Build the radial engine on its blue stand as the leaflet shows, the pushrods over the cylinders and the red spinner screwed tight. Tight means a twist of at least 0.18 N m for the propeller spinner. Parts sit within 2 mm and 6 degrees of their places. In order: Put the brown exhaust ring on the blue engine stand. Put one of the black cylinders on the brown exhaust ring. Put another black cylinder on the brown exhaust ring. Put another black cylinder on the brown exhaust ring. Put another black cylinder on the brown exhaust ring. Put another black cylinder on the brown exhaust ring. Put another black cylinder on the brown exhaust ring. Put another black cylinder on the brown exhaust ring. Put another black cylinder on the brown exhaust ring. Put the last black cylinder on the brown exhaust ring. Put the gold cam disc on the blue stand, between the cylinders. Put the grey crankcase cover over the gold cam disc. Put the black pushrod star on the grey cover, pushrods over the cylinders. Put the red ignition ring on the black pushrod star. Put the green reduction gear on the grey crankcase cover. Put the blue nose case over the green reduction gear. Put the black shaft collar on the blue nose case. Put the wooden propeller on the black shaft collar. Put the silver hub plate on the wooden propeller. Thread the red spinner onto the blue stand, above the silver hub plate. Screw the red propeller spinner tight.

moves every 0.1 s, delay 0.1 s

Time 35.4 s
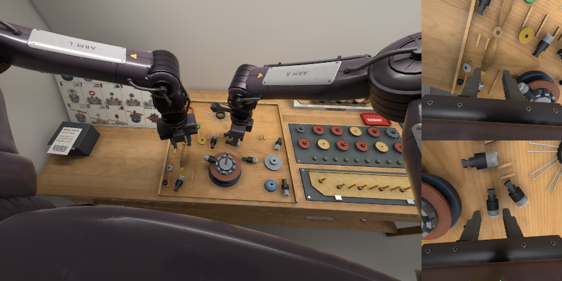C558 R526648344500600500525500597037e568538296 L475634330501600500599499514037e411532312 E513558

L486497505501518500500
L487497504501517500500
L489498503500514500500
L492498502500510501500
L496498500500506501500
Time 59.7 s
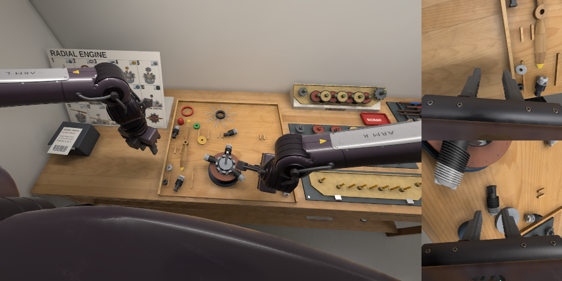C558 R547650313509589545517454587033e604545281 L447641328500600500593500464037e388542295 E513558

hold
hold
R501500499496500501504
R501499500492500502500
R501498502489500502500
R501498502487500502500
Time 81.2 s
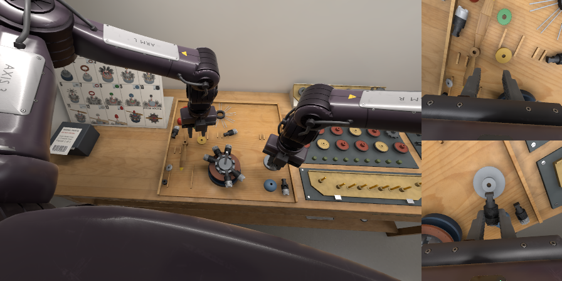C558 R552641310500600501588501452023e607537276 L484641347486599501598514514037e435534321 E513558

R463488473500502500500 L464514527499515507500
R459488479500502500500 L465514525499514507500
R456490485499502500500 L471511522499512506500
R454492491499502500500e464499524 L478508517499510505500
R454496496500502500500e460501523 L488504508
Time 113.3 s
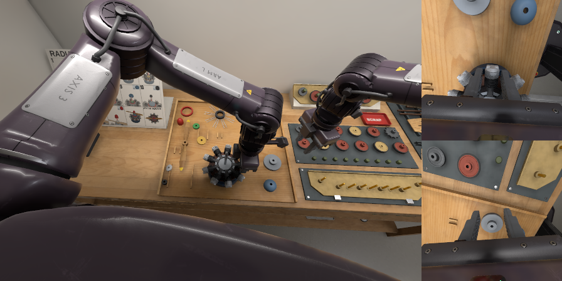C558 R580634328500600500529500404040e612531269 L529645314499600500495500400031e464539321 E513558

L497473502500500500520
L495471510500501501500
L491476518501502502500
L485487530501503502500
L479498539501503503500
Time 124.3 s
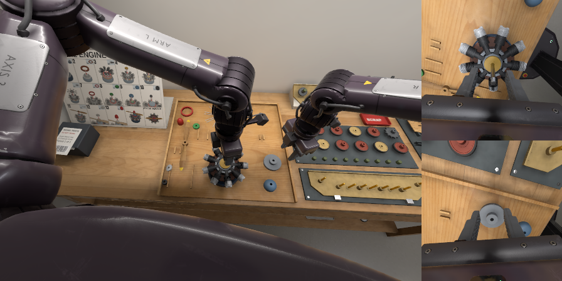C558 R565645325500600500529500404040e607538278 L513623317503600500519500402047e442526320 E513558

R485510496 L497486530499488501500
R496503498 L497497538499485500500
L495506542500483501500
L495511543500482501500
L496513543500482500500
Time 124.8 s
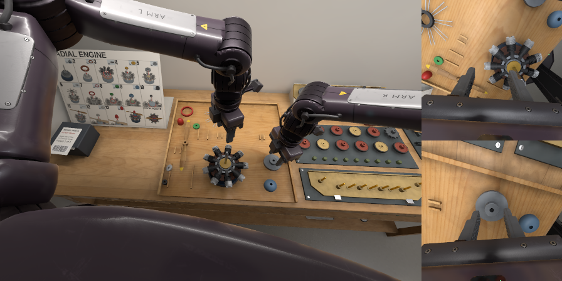C558 R560649324500600500529500404040e605540279 L512620336501600500544499410057e443528321 E513558

R499499499 L495514543501482500500
L495515543501483500500
L496515542501483501500
L496514542500483501500
L496514540500483500500
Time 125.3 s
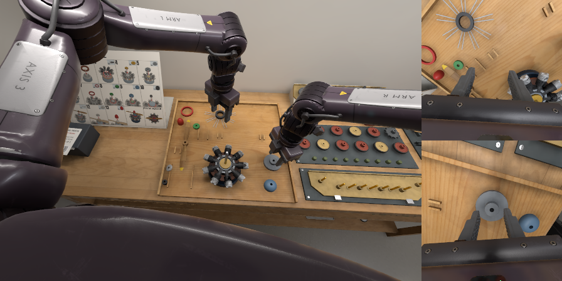C558 R560649324500600500529500404040e605540279 L510628361500600500572500431057e452536322 E513558

L496512534501486500500
L497509525501489500500
L498503513501494500500
L498500503
hold
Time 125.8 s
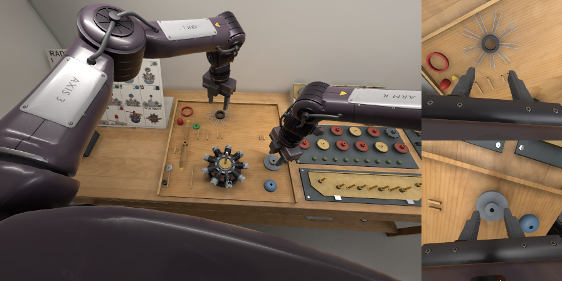C558 R560649323500600500529500404040e605540279 L508634375500600500585500447057e460542322 E513558

L499499498
hold
hold
hold
R500500500 L499499497
hold
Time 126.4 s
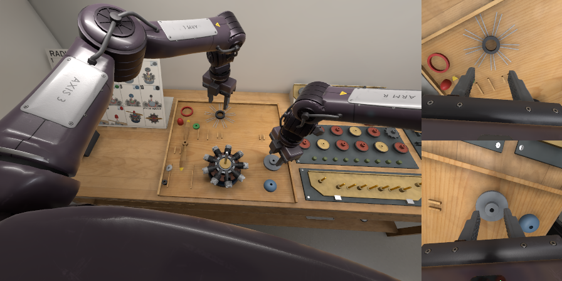C558 R560649324500600500529500404040e605540279 L509633375500600500584500446057e460541322 E513558

hold
L498500498
hold
R500502499
R499507498
R499512498
R500514499
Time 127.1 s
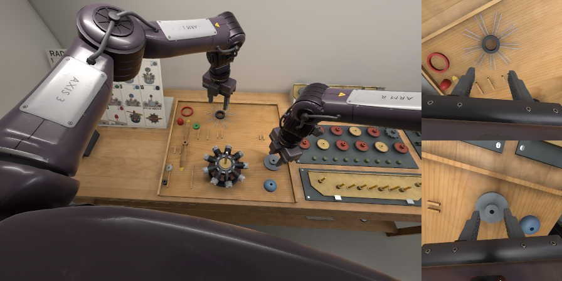C558 R560651323500600500529500404040e605542280 L508634375500600500584500446057e460541322 E513558

R500511499
R499505499
hold
hold
R500499499500500500471
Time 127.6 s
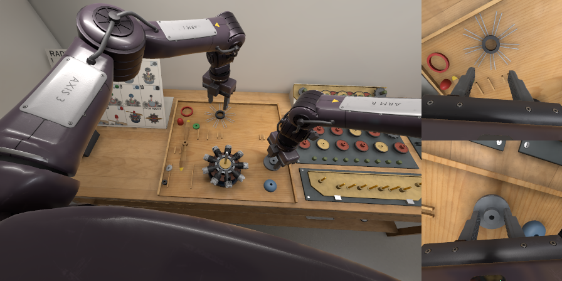C558 R560656323500600500529500404040e604544280 L508634375500600500584500446057e460541322 E513558

hold
hold
hold
R499499499
L499499498
hold
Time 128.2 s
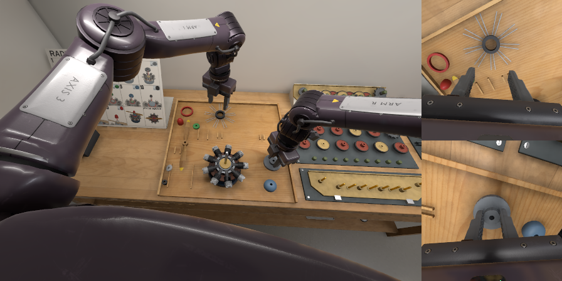C558 R560656323500600500529500404026e604544280 L508634375500600500584500446057e460541322 E513558

hold
R493488498e495493503
R485477496 Le505499499
R476468494
R470464494
R467462493
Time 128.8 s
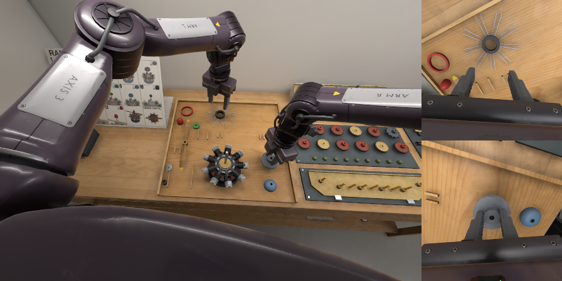C558 R552644322500600501529501404026e601537281 L508633375500600500584500446057e460540322 E513558

R466461493
R466461493
R466462492e480482508
R464464492e477479508
R463468492e473476507
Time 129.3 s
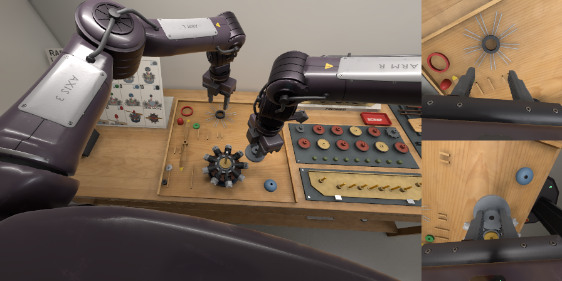C558 R534624319500600501529501404026e592526285 L508633375500600500584500446057e460540322 E513558

R463479492e471480507
R464490492
R471499494
R480504496
R490504497
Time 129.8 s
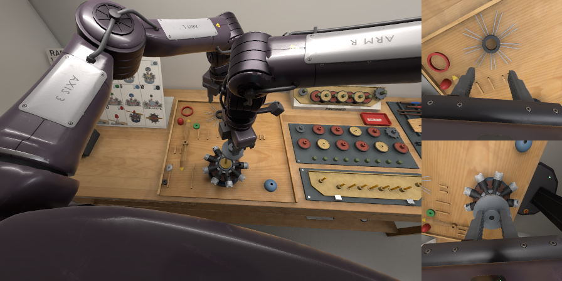C558 R517616316500600500529500404026e581521288 L509633375500600500584500446057e461540322 E513558

hold
hold
hold
hold
hold
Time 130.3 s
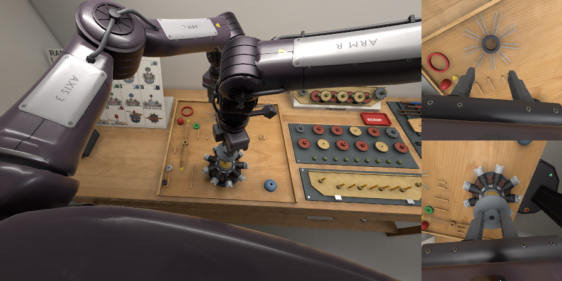C558 R514617315500600500529500404026e579522289 L509633375500600500584500446057e461540322 E513558

R500500499
R500501499
R500503499
R500504499
R500504499
R500505499
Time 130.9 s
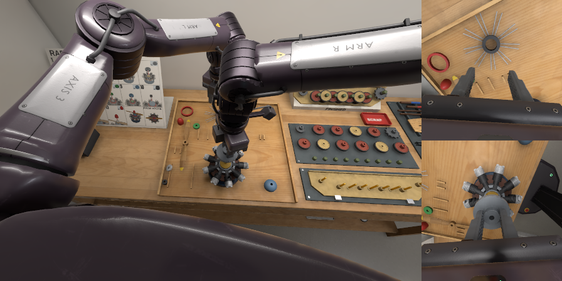C558 R514619315500600500529500404026e578523290 L509633375500600500584500446057e461540322 E513558

R500505499
R500505499
R500505499
R500504499
R500502499
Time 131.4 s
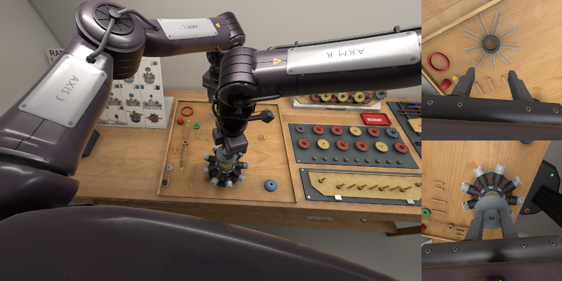C558 R514622315500600500529500404026e578525291 L509633375500600500584500446057e461540322 E513558

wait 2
R501501498
hold
R500501499
R499501500
hold
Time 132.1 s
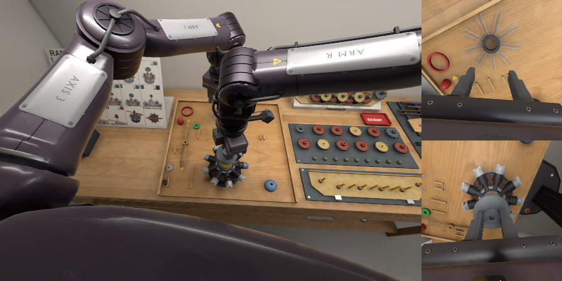C558 R514622315500600500529500404026e578525291 L509633375500600500584500446057e461540322 E513558

R500501499
hold
hold
hold
R501501497
hold
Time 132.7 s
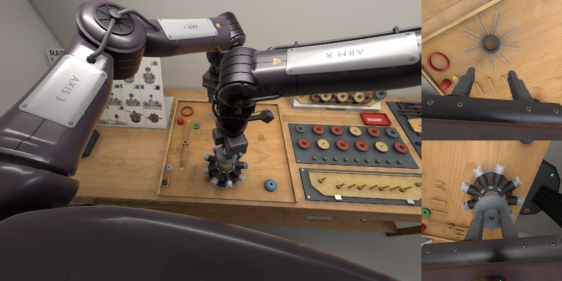C558 R514622315500600500529500404026e578525291 L509633375500600500584500446057e461540322 E513558

R499501498
R498500500
R500499500
R502499500
R502499499
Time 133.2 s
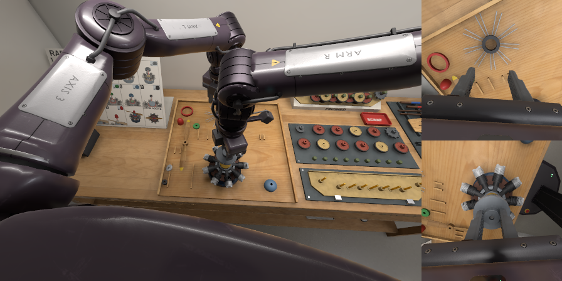C558 R514622315500600500529500404026e578525291 L509633375500600500584500446057e461540322 E513558

R500499499
hold
hold
hold
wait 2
R500500498
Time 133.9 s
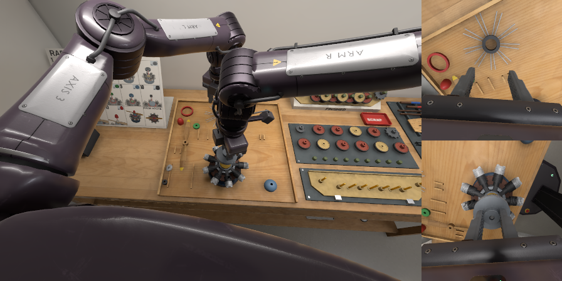C558 R514623315500600500529500404026e578525291 L509633375500600500584500446057e461540322 E513558

hold
R501499498
hold
R500499499
R500501499
R500506499
R500513499
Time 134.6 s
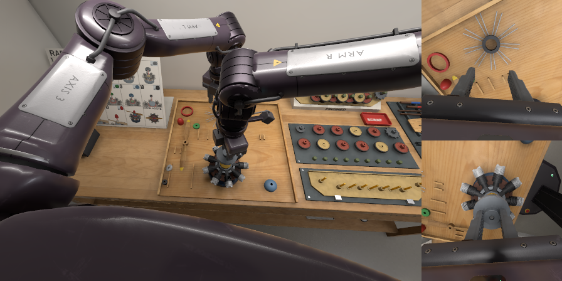C558 R514623315500600500529500404026e578526291 L509633375500600500584500446057e461540322 E513558

R500518498
R500520498
R500520499e496510504
R500519499e494510504
R500515498e497509503
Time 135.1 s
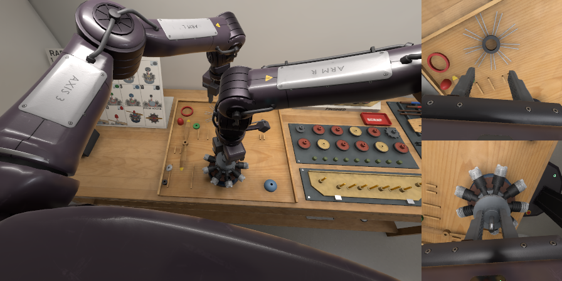C558 R514634315500600500529500404026e576532293 L509633375500600500584500446057e461540322 E513558

R501511499
R500505499
hold
hold
R501499499500500500510
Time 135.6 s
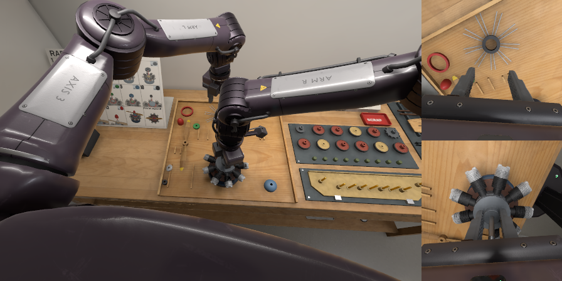C558 R514638315500600500529500404026e576534294 L509634375500600500584500446057e461540322 E513558

hold
hold
hold
hold
hold
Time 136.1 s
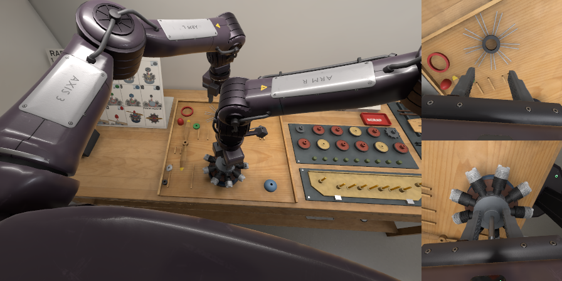C558 R514638315500600500529500404036e576534293 L509634375500600500584500446057e461540322 E513558

hold
hold
R502490500 L502509502502497499500
R506481503 L504520506505494498500
R514481510 L505528509507492497500
R523485517 L506531511507491496500
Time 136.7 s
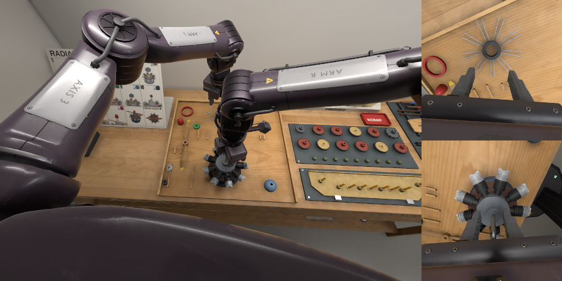C558 R516633317500600500529500404036e578531293 L510640377502600505587501452057e461543322 E513558

R532494523 L505529510507492496500
R538501527 L505523508506494497500
R540503528e513499494 L503512504
R540504529e508499496
R539504529 L499498498501500500500
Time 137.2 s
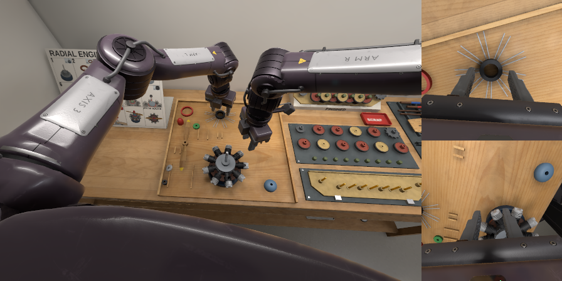C558 R538632333500600500529500404036e587528288 L512652382506599514592500461057e461553322 E513558

R537503527
R532503523
R525502517 L499499498
R513501508
R504500502
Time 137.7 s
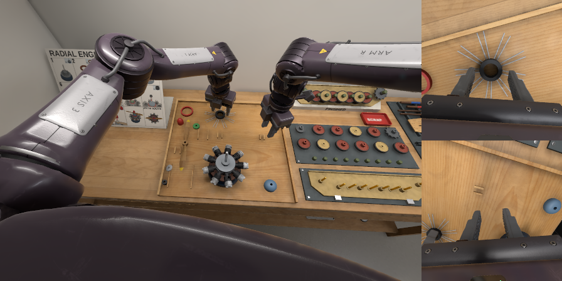C558 R553633344500600500528500404036e590530287 L512652382506599515592500461057e460552322 E513558

hold
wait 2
R499499499
hold
R498499499
hold
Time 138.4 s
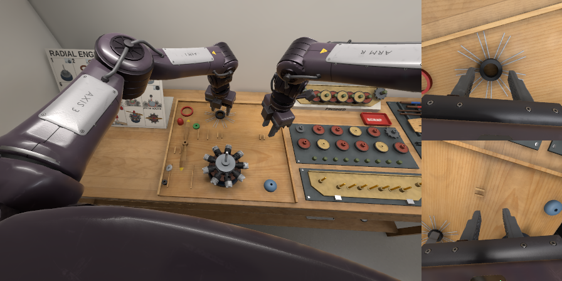C558 R553633344500600500529500404036e590530287 L512652382506599515592500461057e460552322 E513558

hold
hold
L499503498
L498508499
L498511499
L500511499
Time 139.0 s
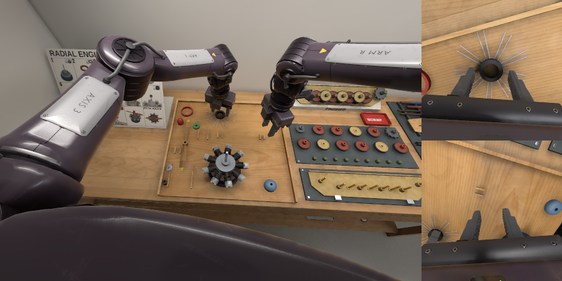C558 R553633344500600500529500404036e590530287 L512654382506599515592500462057e461554321 E513558

L500507499
R500499498
hold
L498498498500499500471
hold
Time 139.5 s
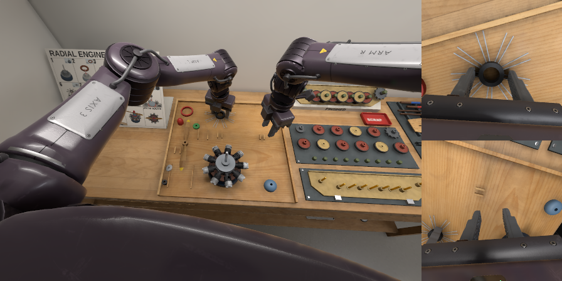C558 R553633344500600500529500404036e590530287 L512657383506599515592500462057e462556321 E513558

L499499498
hold
hold
hold
hold
hold
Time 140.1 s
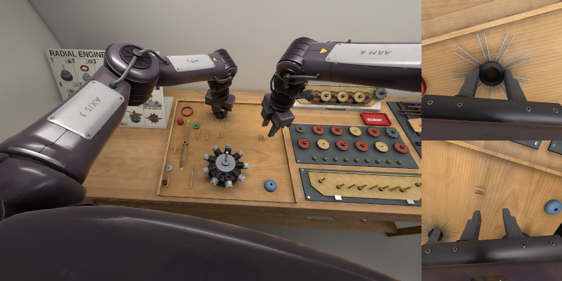C558 R553633344500600500529500404036e590530287 L512657383506599515593500462042e462556321 E513558

L499486497
L499473495500501500500
L499465487
L499463477500501500500
L500464467500502500500
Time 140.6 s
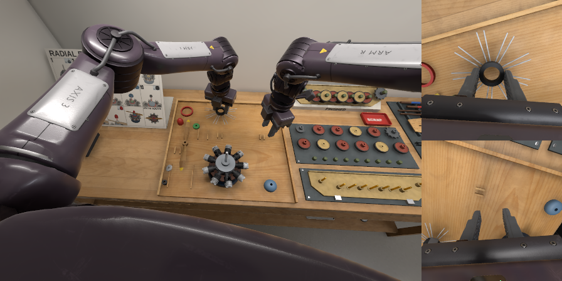C558 R553633344500600500529500404036e590530287 L512643377506599515592500461042e453546323 E513558

L501468459499503500500
L501471455499504500500
L501472454499504500500
L501472453499503500500
L501473453499503500500e488483496
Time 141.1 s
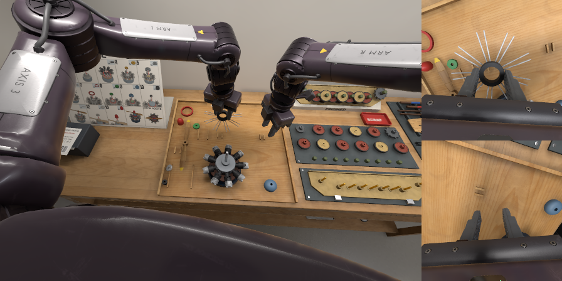C558 R553633344500600500529500404036e590530287 L513626354508599514589500455042e440536322 E513558

L501474453500504501500e494478495
L501476451500504501500e498476494
L502482449499503500500e502475493
L502488450499503500500e504479494
L501495454499504500500e506490497
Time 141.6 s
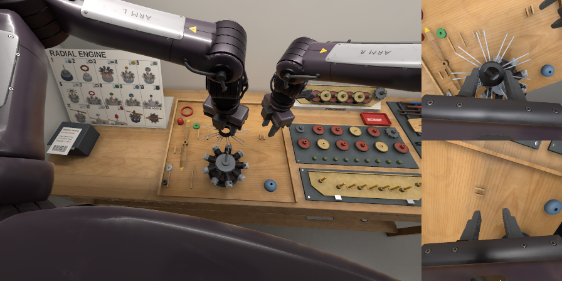C558 R553633344500600500529500404036e590530288 L513615327508599514586500449042e438522319 E513558

L501502461499503500500e507499500
L501510474
L500516486500501500500
L499519493
L500520498
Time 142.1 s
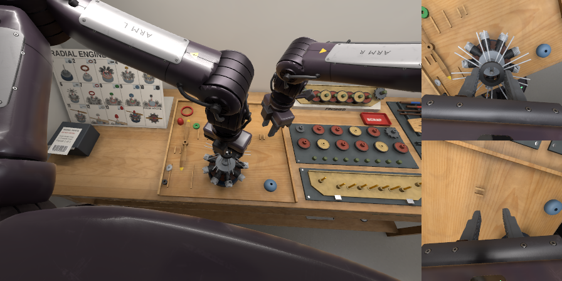C558 R553633344500600500529500404036e590530288 L513621315508599513584500446042e441525320 E513558

L500521499
L500520499
L499517499
L499513499e501513503
L500507499e501509502
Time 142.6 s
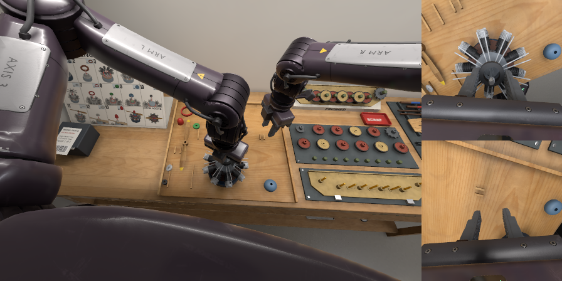C558 R553633344500600500529500404036e590530288 L513632315508599513584500446042e443532322 E513558

Le500504501
hold
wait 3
L500499500
hold
hold
